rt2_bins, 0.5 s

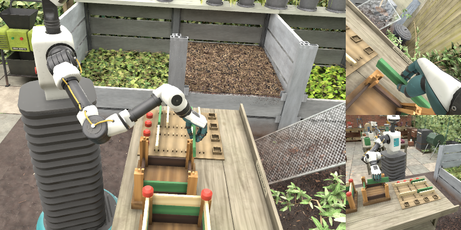R 495 -511 264, 0 0 -100, 99 -17 0, 7, tips 16 34 125, 21 57 126, 4 55 125, -12 50 122, -28 51 110. Base. Camera 24 -1501 1045, 29 79 -53, 95 -32 5

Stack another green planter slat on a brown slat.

0 116 111 110 128 128 128 255 128 128 128 128 128 128 128 128 128 128 128 128 128 128 128 128 128 128
